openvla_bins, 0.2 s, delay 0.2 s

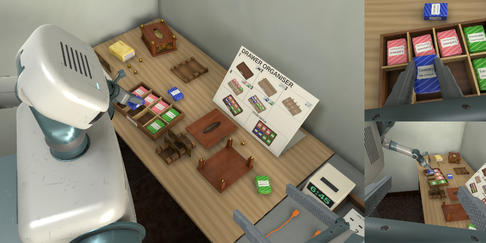R 170 166 668, -50 -41 77, 87 -28 41, 128. L -208 -102 1511, 44 14 89, 71 54 -44, 38. Base. Camera 1205, 0 -63 -78

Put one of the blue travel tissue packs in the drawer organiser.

128 128 128 128 128 128 255 128 128 128 128 128 128 74 128 128 128
